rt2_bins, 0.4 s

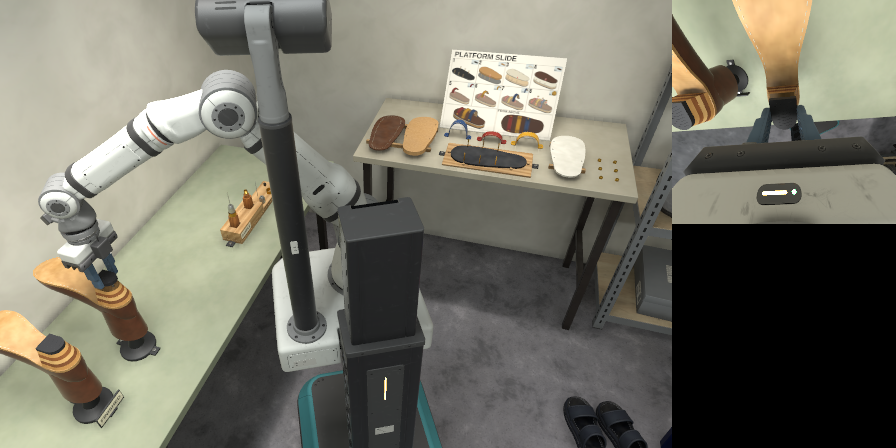R 54 575 269, 0 1 -100, 88 -47 -1, 36. Base. Camera -762 141 1037, 75 -8 -66, -15 -99 -5

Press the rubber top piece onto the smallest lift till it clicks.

0 127 129 125 128 128 128 197 128 128 128
